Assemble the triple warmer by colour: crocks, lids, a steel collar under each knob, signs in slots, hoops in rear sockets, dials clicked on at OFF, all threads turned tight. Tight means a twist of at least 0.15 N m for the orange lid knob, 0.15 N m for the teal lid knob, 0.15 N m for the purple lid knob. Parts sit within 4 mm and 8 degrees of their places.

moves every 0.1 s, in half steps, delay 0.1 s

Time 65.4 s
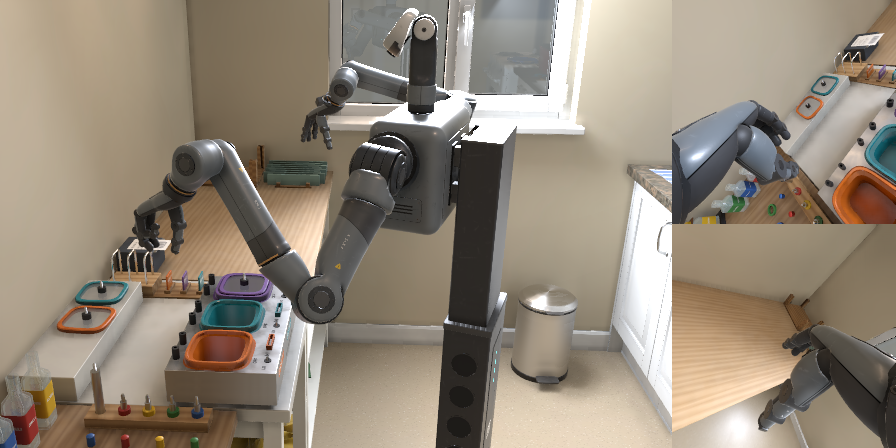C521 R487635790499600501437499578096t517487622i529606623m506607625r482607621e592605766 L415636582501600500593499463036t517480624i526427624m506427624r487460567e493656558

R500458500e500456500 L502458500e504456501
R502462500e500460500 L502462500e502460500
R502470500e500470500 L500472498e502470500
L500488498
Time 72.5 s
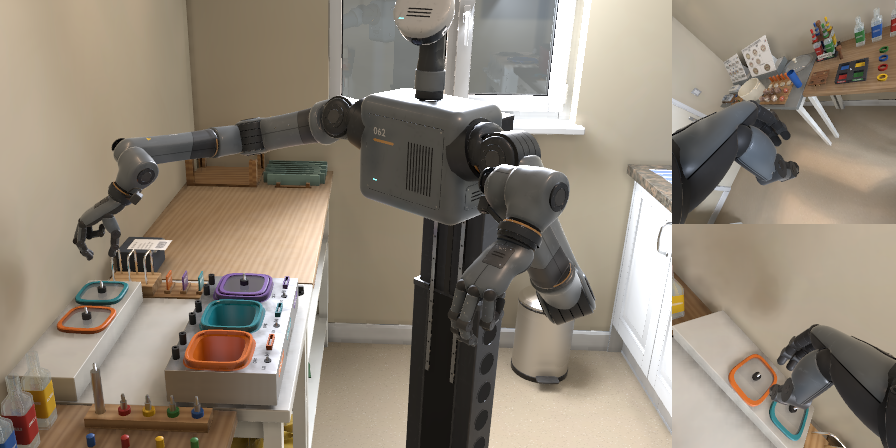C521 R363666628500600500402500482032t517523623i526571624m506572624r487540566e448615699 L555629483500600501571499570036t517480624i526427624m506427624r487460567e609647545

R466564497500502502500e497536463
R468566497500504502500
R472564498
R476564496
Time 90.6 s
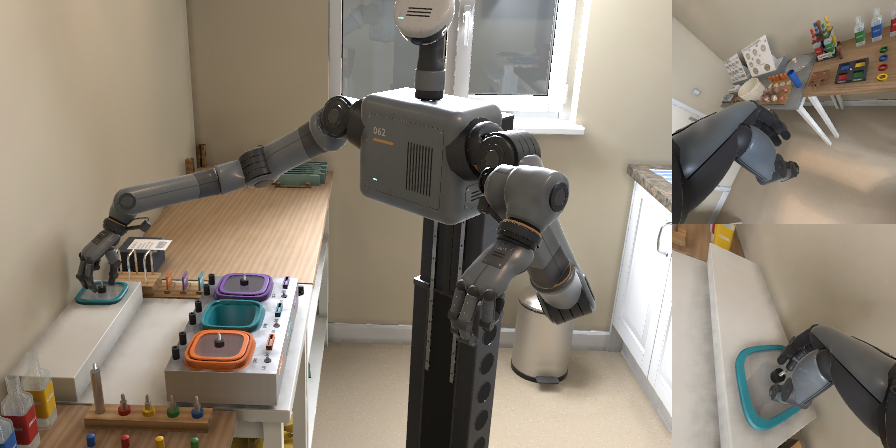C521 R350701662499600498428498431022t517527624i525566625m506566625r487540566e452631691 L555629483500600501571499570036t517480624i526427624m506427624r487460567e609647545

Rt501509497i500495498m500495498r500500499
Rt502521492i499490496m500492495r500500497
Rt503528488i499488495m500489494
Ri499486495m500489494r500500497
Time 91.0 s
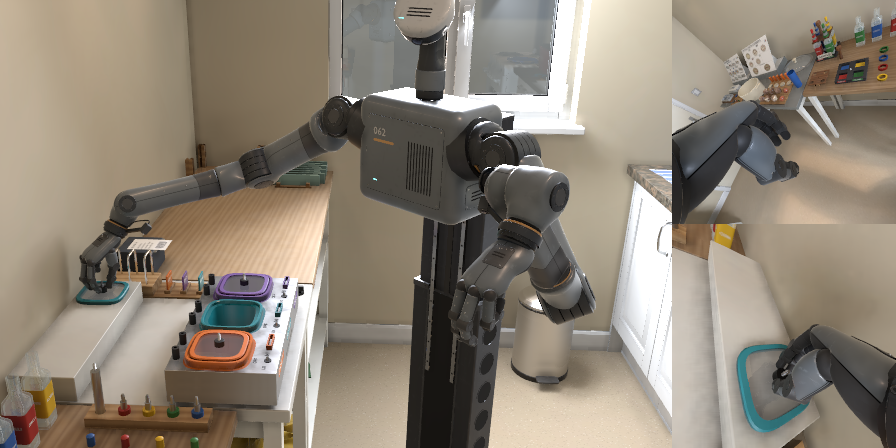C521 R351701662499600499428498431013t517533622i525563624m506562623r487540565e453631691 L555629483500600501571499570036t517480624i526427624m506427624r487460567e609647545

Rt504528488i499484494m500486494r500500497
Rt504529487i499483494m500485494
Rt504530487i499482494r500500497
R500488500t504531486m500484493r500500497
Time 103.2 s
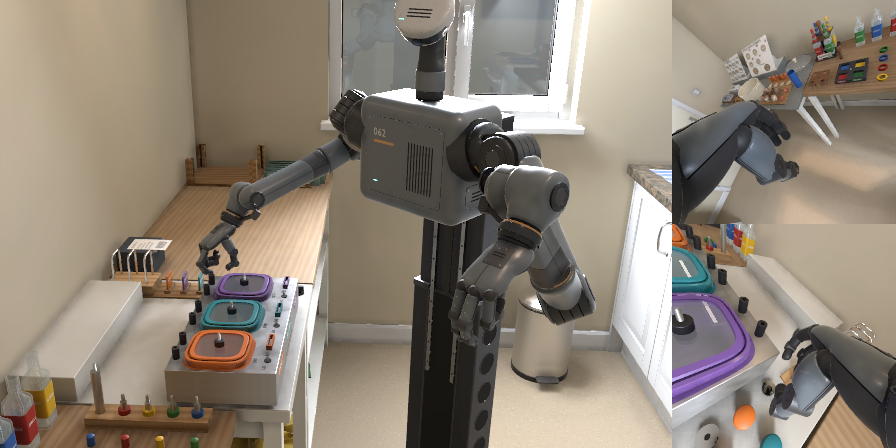C521 R423704686510598483411501454023t517519608i526573609m506544575r487540567e517625735 L555629483500600501571499570036t517480624i526427624m506427624r487460567e609647545

R502538502
R502532500
R500526500
R500514500
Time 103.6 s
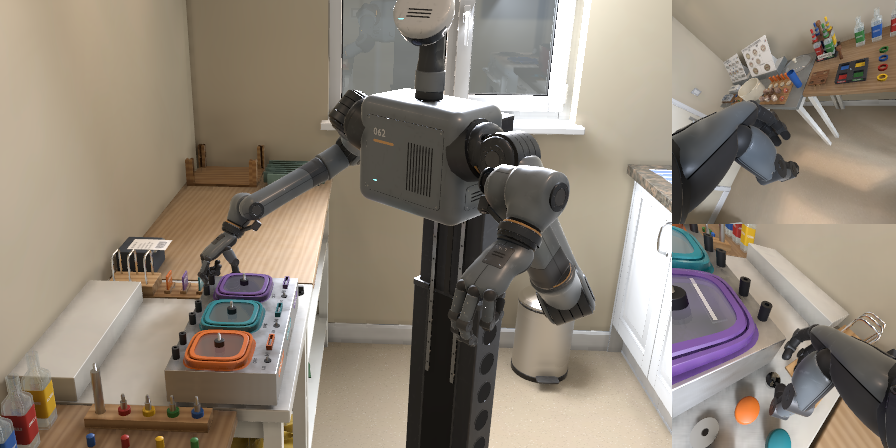C521 R423713687511598483411501454023t517519608i526573609m506544575r487540567e516628733 L555629483500600501571499570036t517480624i526427624m506427624r487460567e609647545

hold
hold
hold
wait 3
R500514500
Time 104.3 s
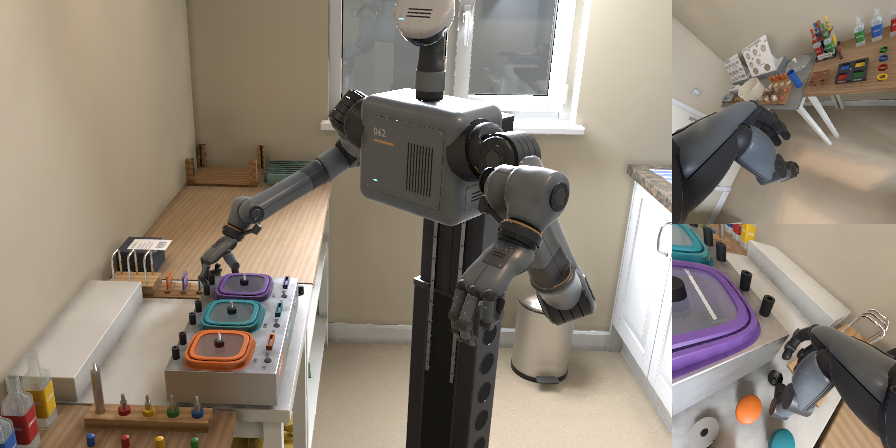C521 R423713687511598483411502454023t517519608i526573609m506544575r487540567e516628733 L555629483500600501571499570036t517480624i526427624m506427624r487460567e609647545

R500528500
R500538500
R500538500
R500530500
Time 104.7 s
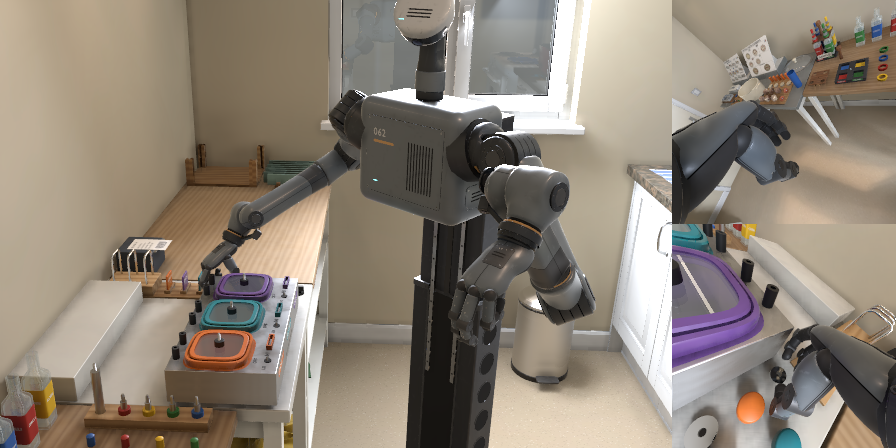C521 R423720687511598483411502454023t517519608i526573609m506544575r487540567e514631731 L555629483500600501571499570036t517480624i526427624m506427624r487460567e609647545

R500518500
hold
hold
hold
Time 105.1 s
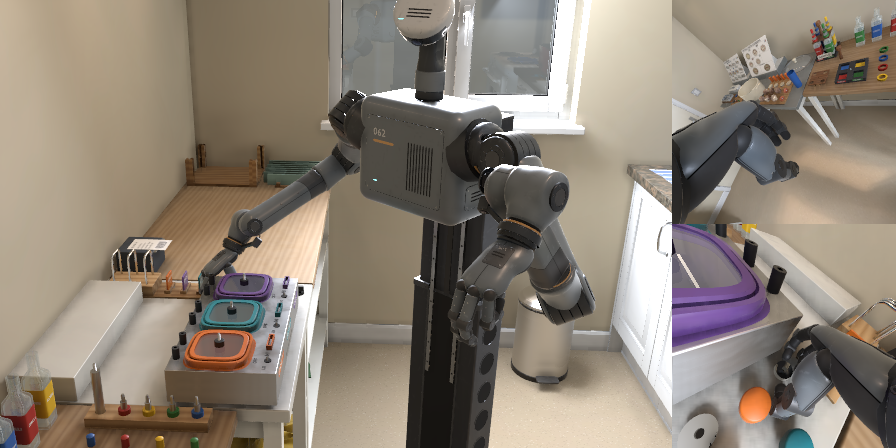C521 R423723687510598483411501454023t517519608i526573609m506544575r487540567e513632730 L556629483500600501571499570036t517480624i526427624m506427624r487460567e609647545

Rt500505500i499495500
hold
hold
Ri499495500
Rt500501500i499495500
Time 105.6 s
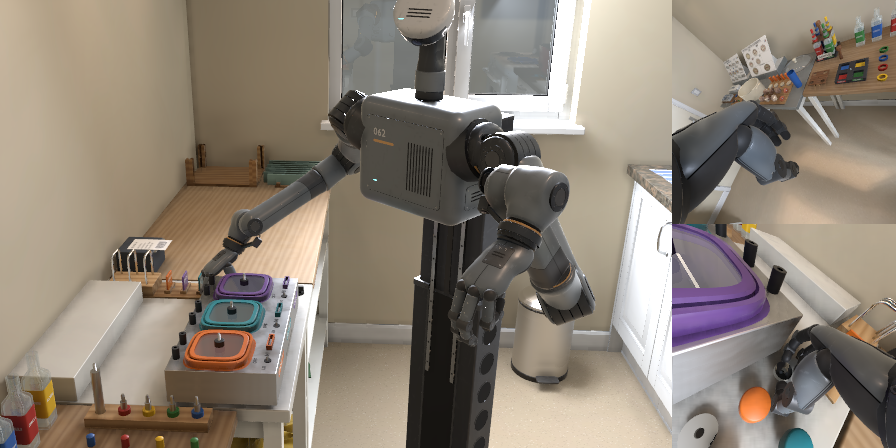C521 R423723687511598483411501454016t517524608i526568609m506544575r487540567e513632730 L555629483500600501571499570036t517480624i526427624m506427624r487460567e609647545

Rt500502500
Rt500500499i500499500
Rt500501499i500499499m500500499r500500499
Rt501502498i500497498m500500497r500500497
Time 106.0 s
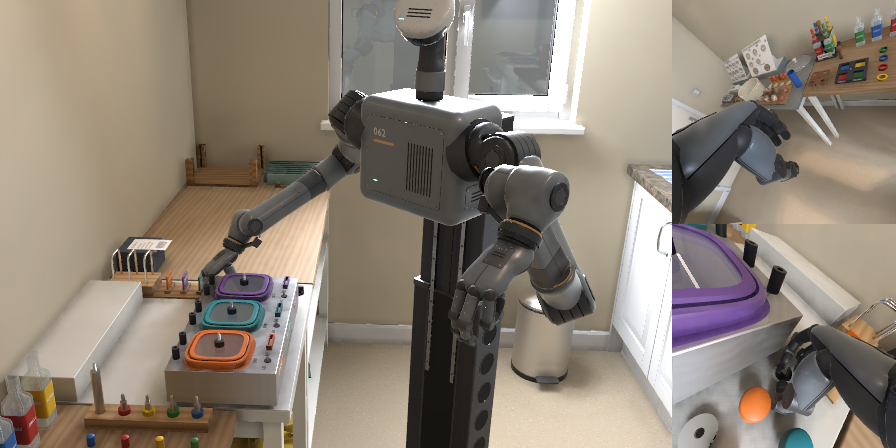C521 R423723687511598483411502454014t517524608i526565609m506544575r487540567e513632730 L555629483500600501571499570036t517480624i526427624m506427624r487460567e609647545

Rt501503499
Rt501503499i500496499m500500497r500500497
Rm500500497r500500497
Ri500496499m500500497r500500497
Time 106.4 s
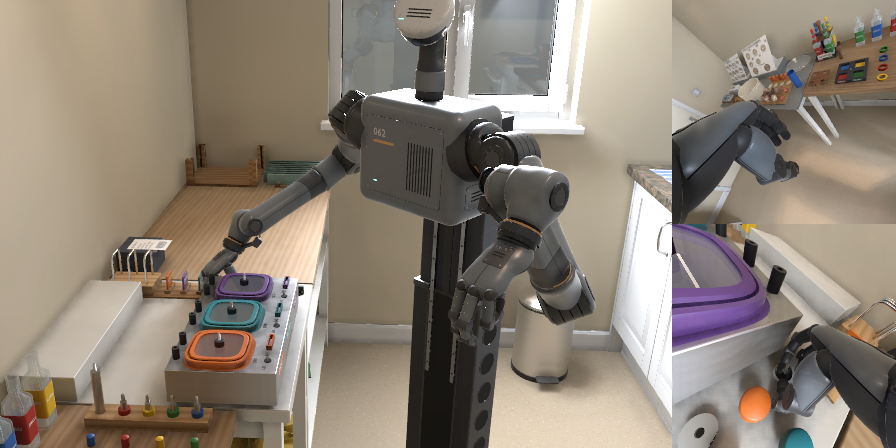C521 R423723687511598483411502454011t518526607i526564609m506544571r487540563e513632730 L555629483500600501571499570036t517480624i526427624m506427624r487460567e609647545

Rt500502500i500495499m500500497r500500497
Rm500500497r500500497
R500490500
R500472500m500500497r500501498
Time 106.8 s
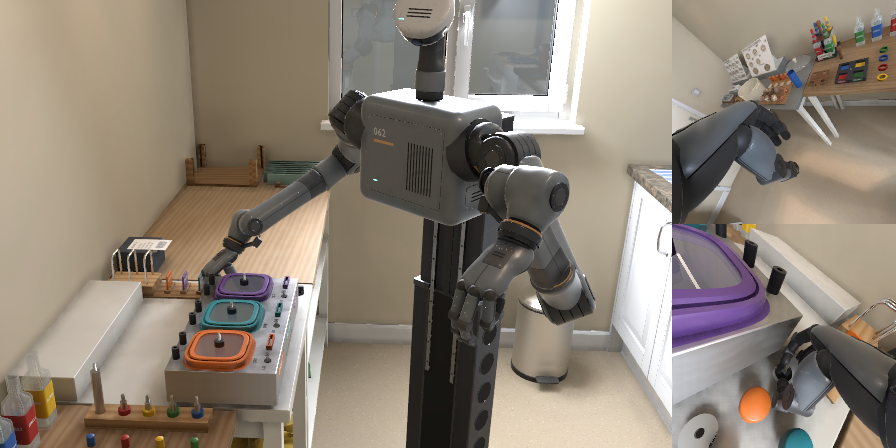C521 R423722687511598483411502454011t517526608i525563609m506544567r487540559e514632730 L555629483500600501571499570036t517480624i526427624m506427624r487460567e609647545

R500456500
R500448500
R500442498t501504498i500496498r500501499
R501436496
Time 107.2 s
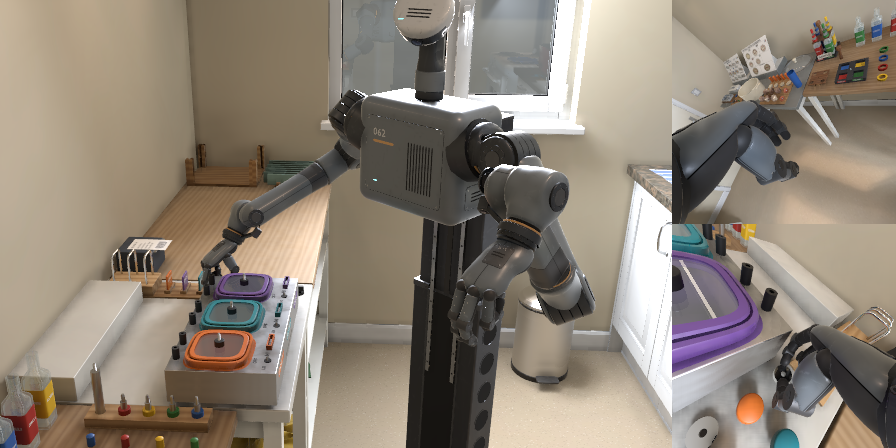C521 R423713687510598483411502454010t517527608i525563609m506544565r487541558e516627733 L555629483500600501571499570036t517480624i526427624m506427624r487460567e609647545

R503432480
R507424456
R510428435
R512436419
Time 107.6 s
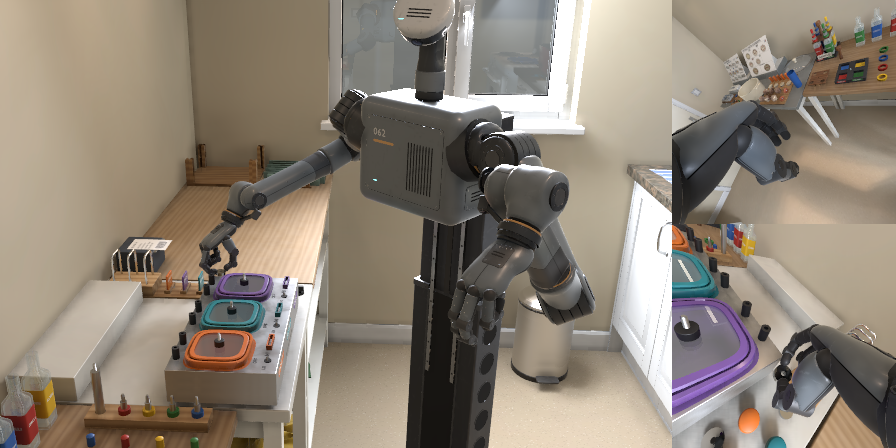C521 R424697680510598483411501454010t517527608i525563609m506544565r487542558e519624735 L555629483500600501571499570036t517480624i526427624m506427624r487460567e609647545

R514446409
R514454405
R515462401498500500500
R515468401
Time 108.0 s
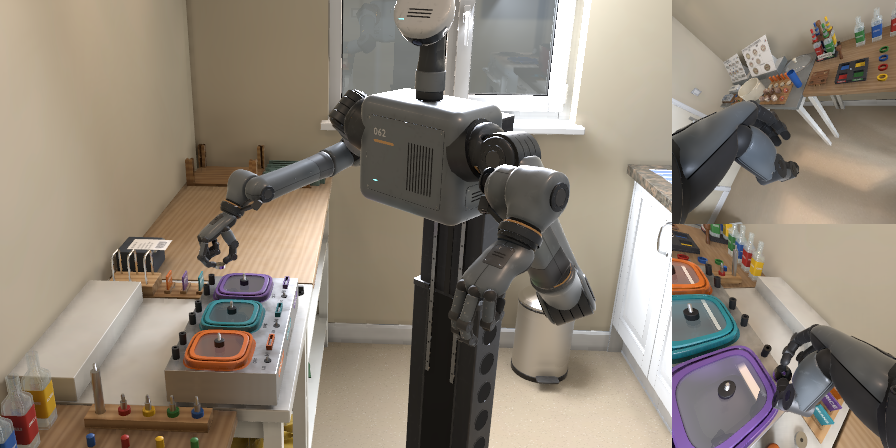C521 R428685658510598483411501454010t517527608i525563609m506544565r487542558e517631731 L556629483500600501571499570036t517480624i526427624m506427624r487460567e609647545

R515472399
R516474397
R516478395
R516484395
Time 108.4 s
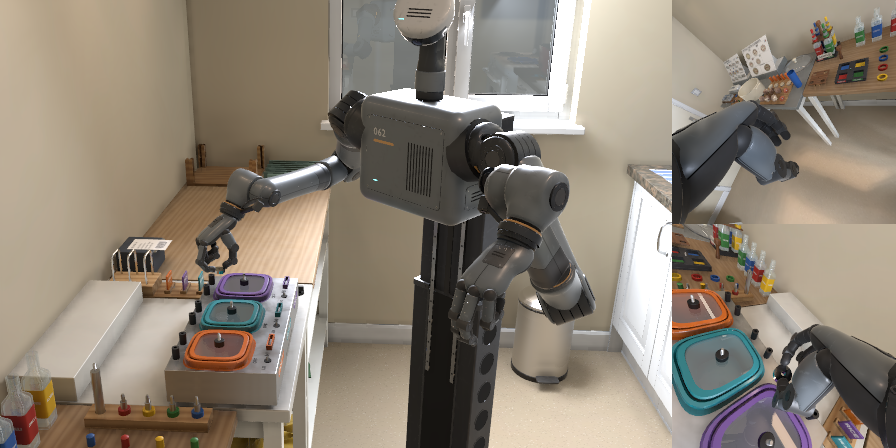C521 R431679636510598482411501455010t517527608i525563609m506544565r487542558e508641723 L556629483500600501571499570036t517480624i526427624m506427624r487460567e609647545

R514486395
R516490397
R516496397
R516500395
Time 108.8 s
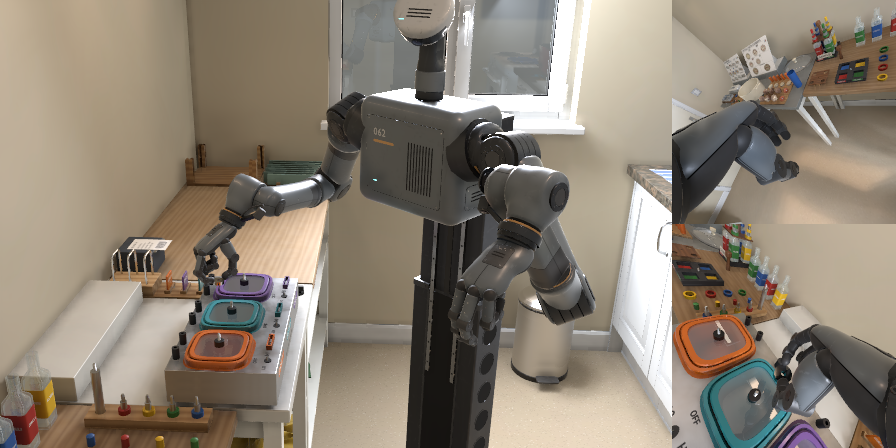C521 R434677616511598482411501455010t517527608i525563609m506544565r487542558e496651710 L555629483500600501571499570036t517480624i526427624m506427624r487460567e609647545

R516506395
R516514395
R514524407
R511536425
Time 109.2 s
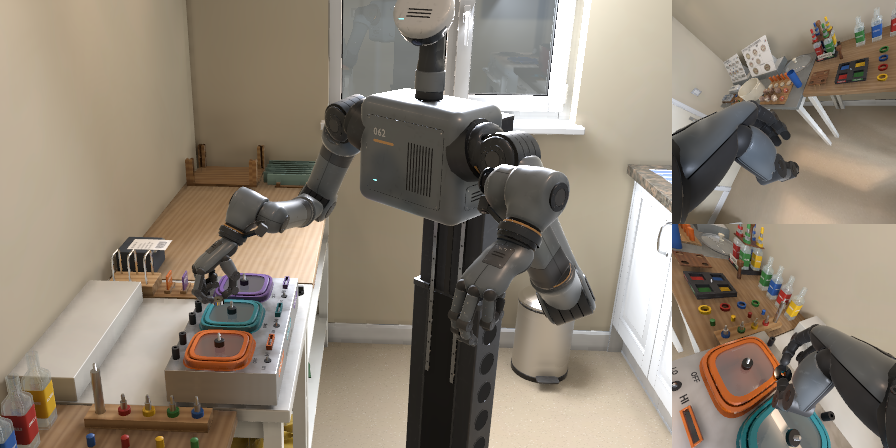C521 R437679593511598482411502454010t517527608i525563609m506544565r487542558e488657692 L555629483500600501571499570036t517480624i526427624m506427624r487460567e609647545

R509540451
R506532475
R503520492
hold
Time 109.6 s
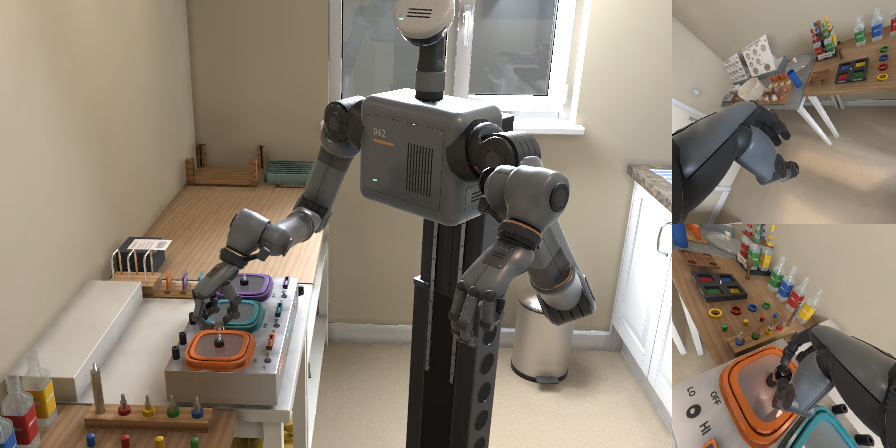C521 R439686584511598482411502454010t517527608i525563609m506544565r487542558e488659687 L556629483500600501571499570036t517480624i526427624m506427624r487460567e609647545

hold
hold
hold
hold
hold
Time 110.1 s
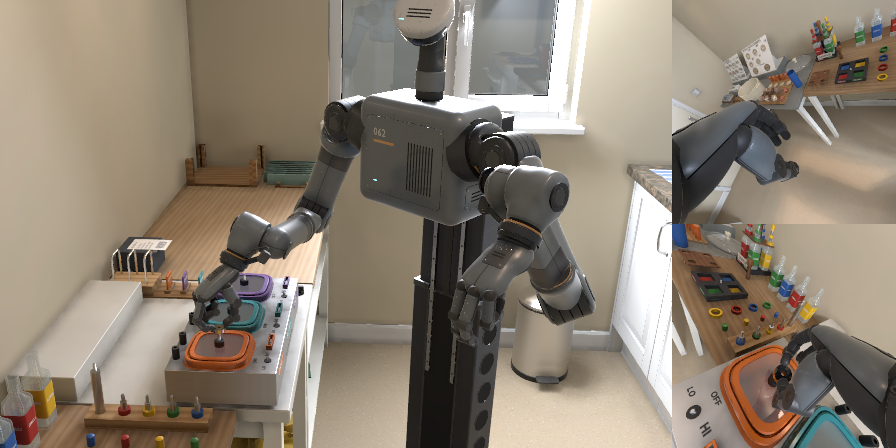C521 R439687584511598482411501454010t517527608i525563609m506544565r487542558e488659687 L555629483500600501571499570036t517480624i526427624m506427624r487460567e609647545

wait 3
R498500498501500496500
R499500496503500492500
R497498495503500492500
R496498497501500494500
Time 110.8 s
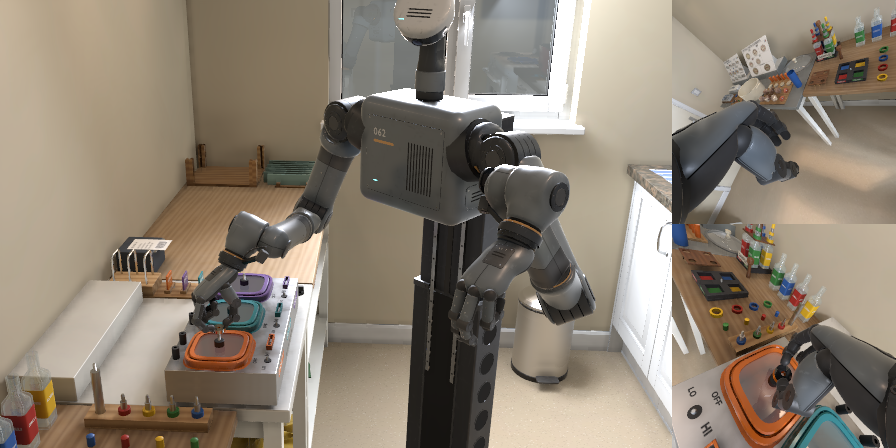C521 R439687583514597483411505454010t517527608i525563609m506544565r487542558e486659685 L555629483500600501571499570036t517480624i526427624m506427624r487460567e609647545

R500502500501500496500
R500506500
R500508500
R500506500
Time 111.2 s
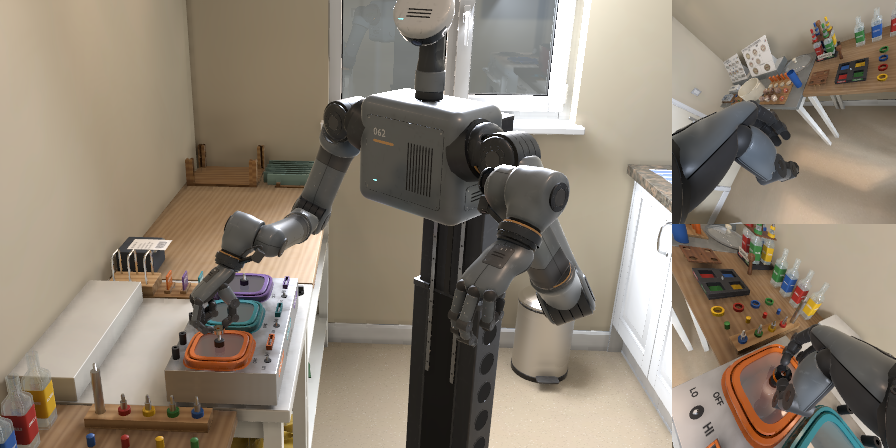C521 R439688583517597483411507454010t517527608i525563609m506544565r487542558e486659685 L556629483500600501571499570036t517480624i526427624m506427624r487460567e609647545

R500504500t500503499i500495498
R500502500
R500502500
hold
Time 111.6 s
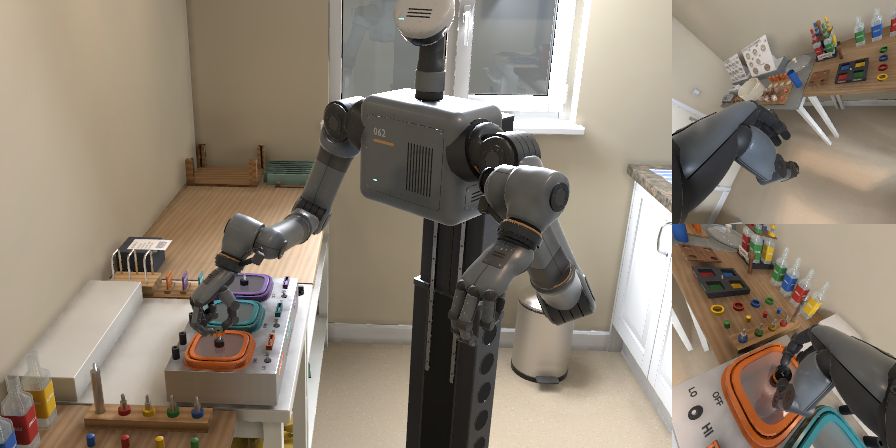C521 R439688583517597483411507454010t517527608i525563609m506544565r487542558e486659685 L555629483500600501571499570036t517480624i526427624m506427624r487460567e609647545

hold
hold
R500510500
R502518500
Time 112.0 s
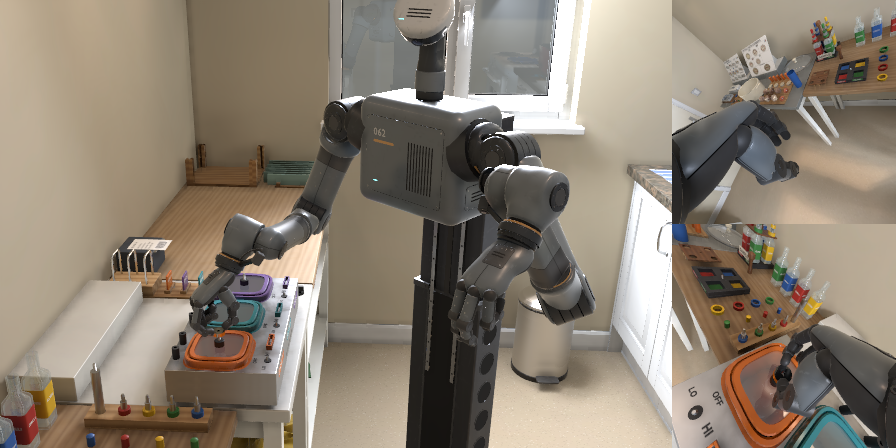C521 R439690583517597483411507454010t517527608i525563609m506544565r487542558e487659685 L555629483500600501571499570036t517480624i526427624m506427624r487460567e609647545

R502518500
R500514502i500496499
Rt500501500i500499500
Rt500499500i500501500
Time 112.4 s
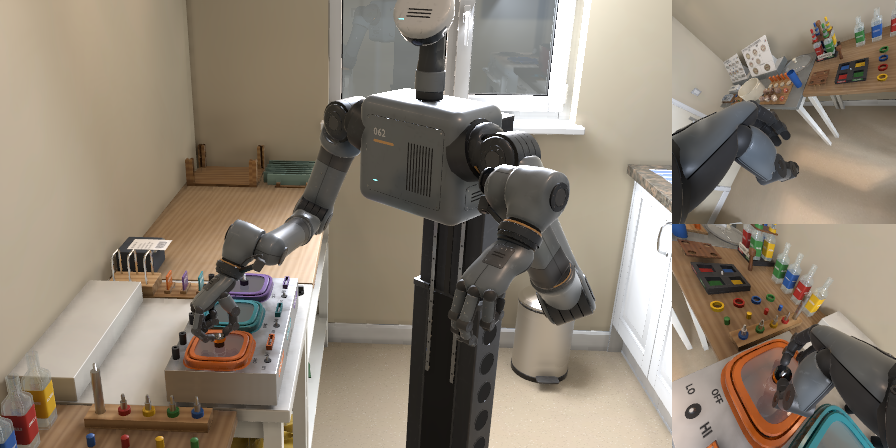C521 R439692583517597483411507454010t517527608i525563609m506544565r487542558e487660685 L556629483500600501571499570036t517480624i526427624m506427624r487460567e609647545

Rt500498500i500502500
Rt500497500i500503500
Rt500496500i500505500m500500502r500500501
Rt500493501i501509500m500500505r500499505
Rt501495500m500500506
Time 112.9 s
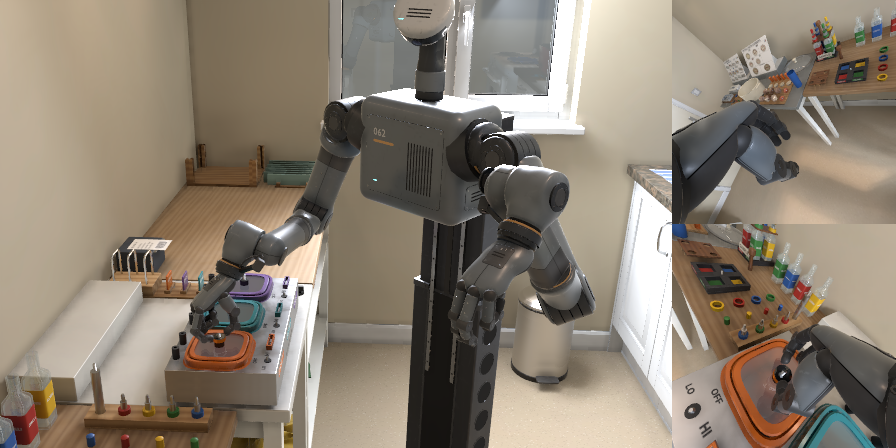C521 R439692583517597483411507454020t517521609i526570609m506544568r487541560e487660685 L555629483500600501571499570036t517480624i526427624m506427624r487460567e609647545

Rm500500506r500499506
Rm500500505r500499505
Rt500500499
hold
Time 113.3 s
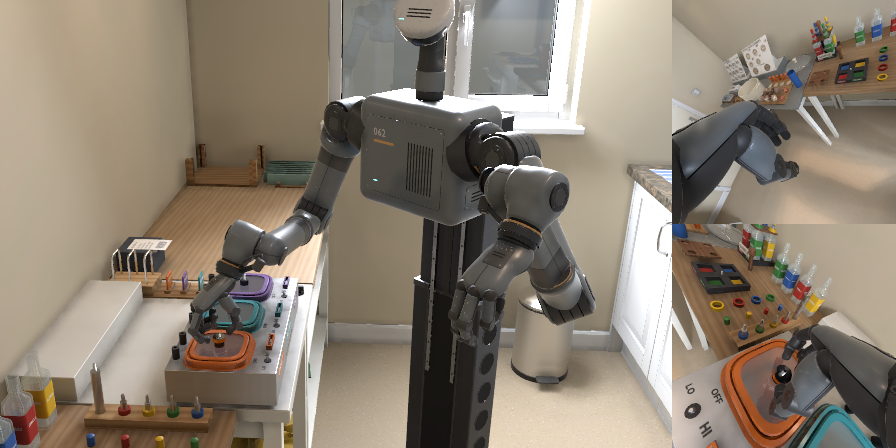C521 R439692583517597483411507454023t517519607i526573609m506544575r487540566e487660685 L555629483500600501571499570036t517480624i526427624m506427624r487460567e609647545

Rm500500501r500500501
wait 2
R498484514500496502500
R495468532500492502500
R491462561501484504500e491474561
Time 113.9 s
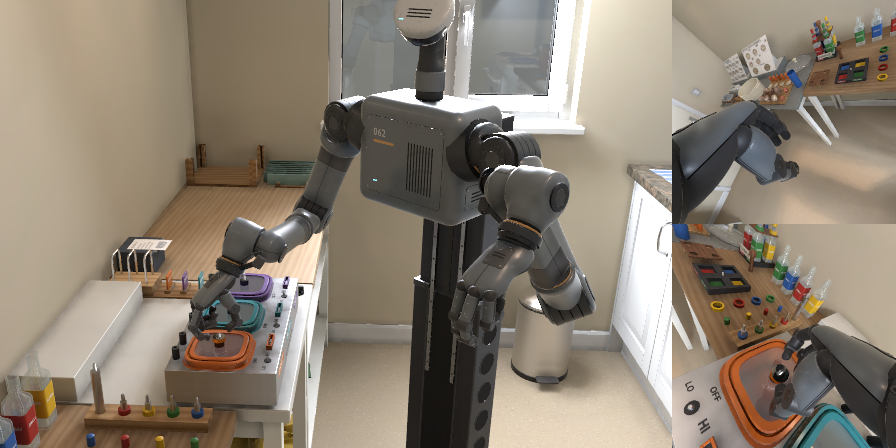C521 R438689586516597484413506452023t517519607i526573609m506544575r487540567e487659688 L555629483500600501571499570036t517480624i526427624m506427624r487460567e609647545

R487468585501478504500e493462586
R485476597501474504500
R485482601501474504500
R485486601501472506500
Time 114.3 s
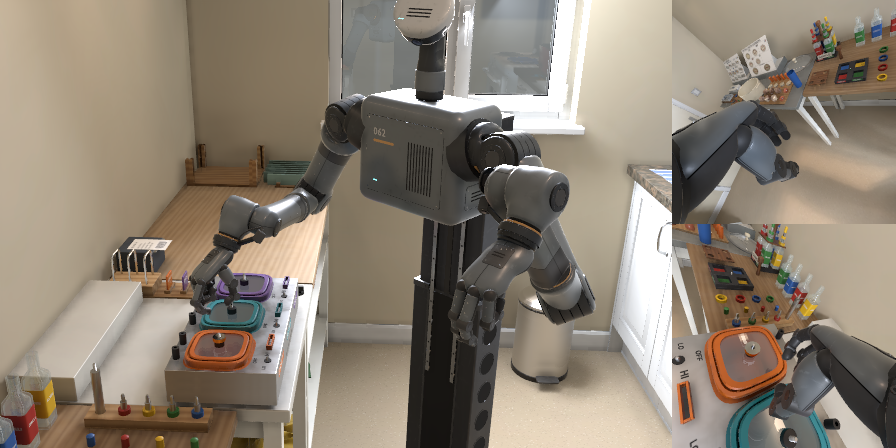C521 R435683609514598488424503435023t517519607i526573609m506544575r487540567e487649708 L555629483500600501572499570036t517480624i526427624m506427624r487460567e609647545

R487492601501472506500
R487496601501474506500
R484500603501474506500
R484502603503472505500
